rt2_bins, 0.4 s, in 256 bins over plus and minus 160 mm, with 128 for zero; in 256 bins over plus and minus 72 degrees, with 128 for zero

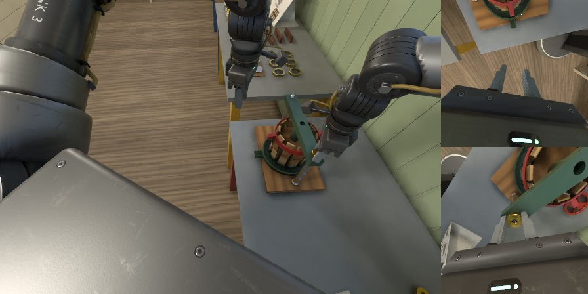R 505 -78 229, 0 0 -100, 100 7 0, 29. L 519 182 312, 0 -1 -100, -99 -10 0, 34. Base. Camera 113 33 683, 50 27 -82, 47 -88 0

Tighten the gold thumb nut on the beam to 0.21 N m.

0 128 128 128 128 128 51 203 128 128 128 128 128 128 177 128 128 128
